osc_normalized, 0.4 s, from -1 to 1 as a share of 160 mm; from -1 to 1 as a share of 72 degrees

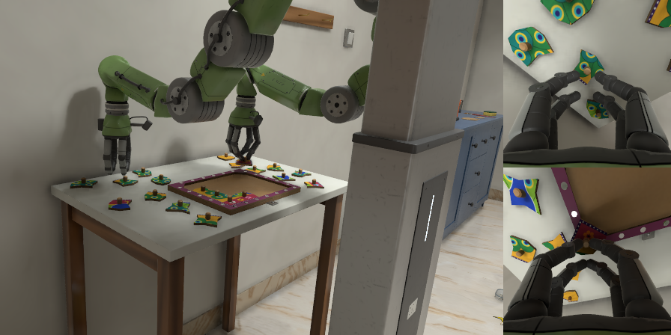R 443 -141 67, 2 0 -100, 28 96 0, 7, tips 18 -12 147, 18 11 147, -18 5 146, -18 -7 146. L 588 200 43, 0 0 -100, -74 67 0, 21, tips 18 18 146, 18 -19 147, -18 -18 147, -18 18 147. Base. Camera -398 803 363, 62 -74 -26, -75 -66 7

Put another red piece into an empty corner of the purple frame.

[-0.683, 0.172, -0.025, 0.001, 0.002, 0.436, 1.00, 0.000, 0.000, 0.000, 0.000, 0.000, 0.000, 0.000, 0.000, 0.000, 0.000, 0.000, 0.000, 0.000, 0.000, 0.000, 0.000, 0.000, 0.000, 0.66, 0.000, 0.000, 0.000, 0.000, 0.000, 0.000, 0.000, 0.000, 0.000, 0.000, 0.000, 0.000, 0.000, 0.000, 0.000]
